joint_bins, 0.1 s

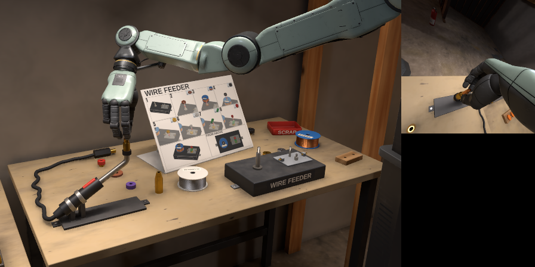R joints -52 58 39 37 -103 -96, 396 595 238, 0 0 -100, -91 42 0, 17, tips 19 38 149, 31 74 149, 8 75 150, -13 48 79. Torso joints 729. Base. Camera -801 703 675, 91 -24 -35, -25 -97 2

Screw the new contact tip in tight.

128 128 128 128 128 128 32 128 131 128 128 126 128 128 125 128 128 128 128 128 128 128 128
